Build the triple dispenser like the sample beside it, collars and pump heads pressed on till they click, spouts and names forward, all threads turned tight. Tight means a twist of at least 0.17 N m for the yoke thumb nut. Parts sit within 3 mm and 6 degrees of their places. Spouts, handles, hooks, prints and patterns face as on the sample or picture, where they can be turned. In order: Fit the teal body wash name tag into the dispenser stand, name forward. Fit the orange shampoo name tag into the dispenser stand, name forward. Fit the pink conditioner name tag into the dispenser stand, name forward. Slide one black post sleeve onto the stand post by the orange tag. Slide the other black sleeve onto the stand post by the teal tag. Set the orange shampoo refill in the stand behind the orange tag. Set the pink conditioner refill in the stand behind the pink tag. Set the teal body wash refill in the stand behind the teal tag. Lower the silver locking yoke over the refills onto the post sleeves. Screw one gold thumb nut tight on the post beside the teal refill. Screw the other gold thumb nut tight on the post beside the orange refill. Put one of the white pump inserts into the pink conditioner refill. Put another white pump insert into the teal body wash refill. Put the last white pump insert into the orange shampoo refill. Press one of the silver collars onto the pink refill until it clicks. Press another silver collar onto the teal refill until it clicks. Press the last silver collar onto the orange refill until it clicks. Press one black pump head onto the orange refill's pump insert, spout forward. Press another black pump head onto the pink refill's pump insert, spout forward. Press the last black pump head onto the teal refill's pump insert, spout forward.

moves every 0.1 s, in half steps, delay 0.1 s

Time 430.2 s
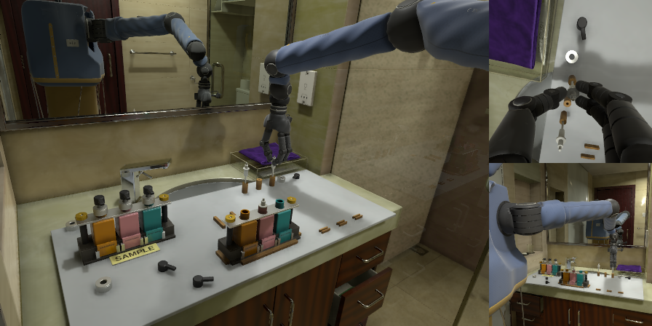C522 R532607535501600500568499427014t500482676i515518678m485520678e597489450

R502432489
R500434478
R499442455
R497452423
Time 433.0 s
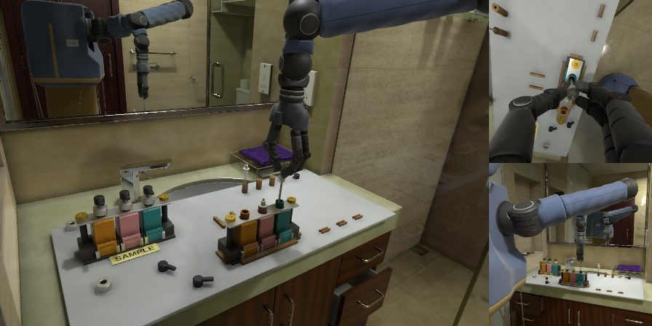C522 R529586448500600501570500428013t500483677i515517678m485519678e632469444

R499554496500502500500e486524509
R500554498500502498500
R500552498
R499548496
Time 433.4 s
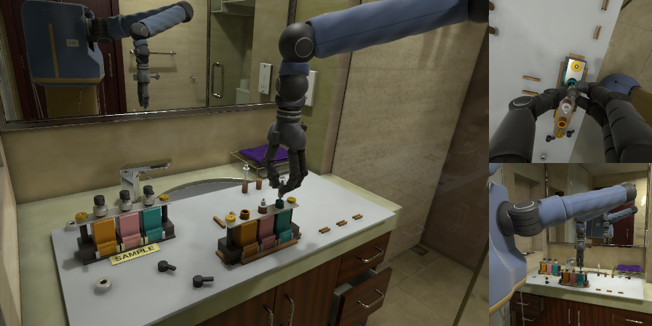C522 R529598448501600500569499428013t500483677i515517678m485519678e629474446

R499540496
R501526496
R501514496
R501506496
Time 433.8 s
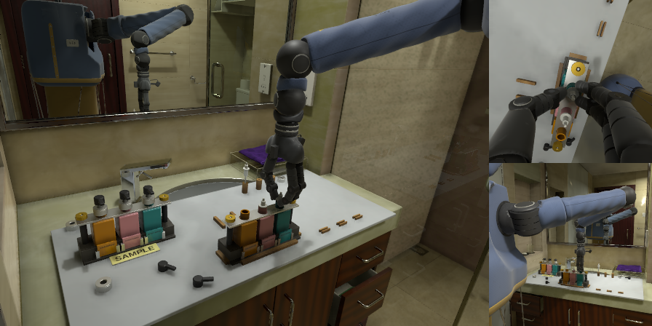C522 R529605448501600500569499428013t500482677i515517678m485519678e628477447

hold
hold
Rt500502499i500498499m500499499
R499498496t500499500i500499500m500499500
